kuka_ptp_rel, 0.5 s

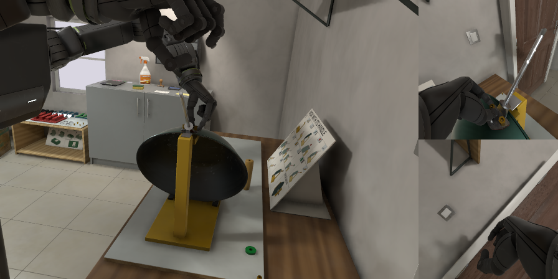R joints 84 63 -56 113 42 -65 50, 602 -280 509, 64 0 -77, 77 0 64, 11, tips 14 23 91, 14 56 92, 5 36 62, -8 34 55, -17 33 50. L joints 119 48 -122 111 88 -32 61, 535 101 312, -10 -41 -91, -97 23 0, 1, tips 13 -30 104, 14 -49 106, 6 -38 52, -8 -36 47, -18 -36 43. Torso joints 786. Base. Camera 661 -631 538, -12 94 -33, 99 15 8

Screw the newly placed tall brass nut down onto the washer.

R: GRIP(10.8)
L: GRIP(9.2)
L: SET_thumb({thumb_x 0.0, thumb_y 4.2, thumb_z -0.1})
L: SET_index({index_x -0.7, index_y -2.5, index_z -0.1})
